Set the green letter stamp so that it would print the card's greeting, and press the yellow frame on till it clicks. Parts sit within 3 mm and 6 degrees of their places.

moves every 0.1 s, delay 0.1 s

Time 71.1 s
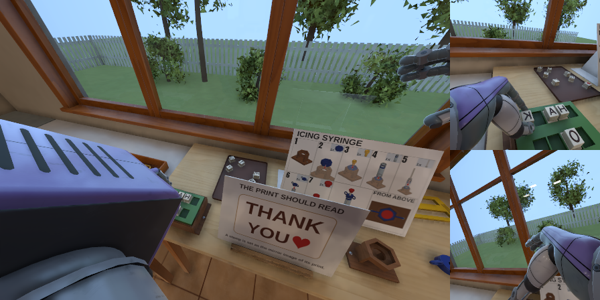C540 R566517301426552543529467590096t515488623i521606624m504606625r487607622e608559213 L444621332559579482471499404013t515473624i515435626m507455562r490457556e397579245

Lt500503501i500495500m500503506r500503506
Lt500501500i500498500m500501507r500502506
Li500501500m500500506r500501505
L500497500m500500503
L500493500m500500502r500500502
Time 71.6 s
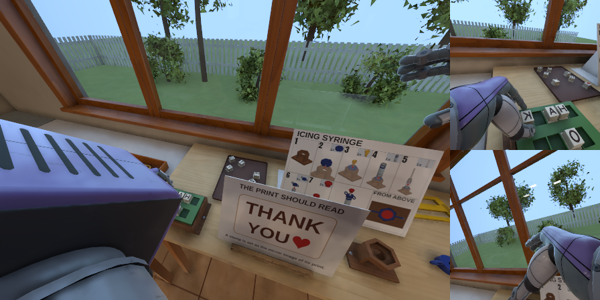C540 R566517301426552543529467590096t515488623i521606624m504606625r487607622e608559213 L444621332559579482471499404019t515477624i515429626m507457571r490460564e397579245

L499488499m500499502
L496484499
L488482497
L481482495
L479484495
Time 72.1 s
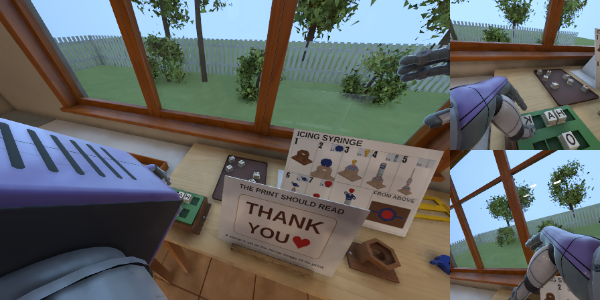C540 R566517301426552543529467590096t515488623i521606624m504606625r487607622e608559213 L442615331559579482471499404019t515477624i515429625m507457574r490460566e396577244

L482487496
L490492498
hold
hold
hold
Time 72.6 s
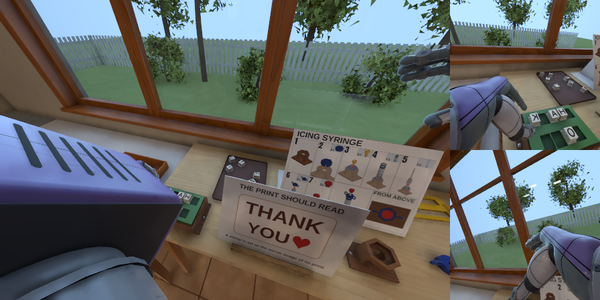C540 R566517301426552543529467590096t515488623i521606624m504606625r487607622e608559213 L435609330559579482471499404019t515477624i515429625m507457574r490460566e394574242

L505493504501501499500
L511487510503503497500
L523489521507507495500
L533497531509509493500
L539504536510511492500
L539508537510511491500
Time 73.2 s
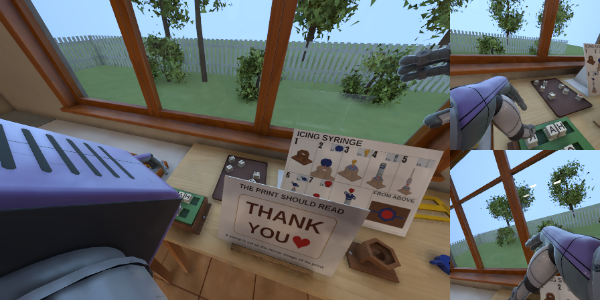C540 R566517301426552543529467590096t515488623i521606624m504606625r487607622e608559213 L444606337562576483463509407019t515477624i515429625m507457574r490460566e395578251

L539510537508511492500
L539511537505512494500
L539513538501514496500
L538514538498515499500
L540512537497515503500
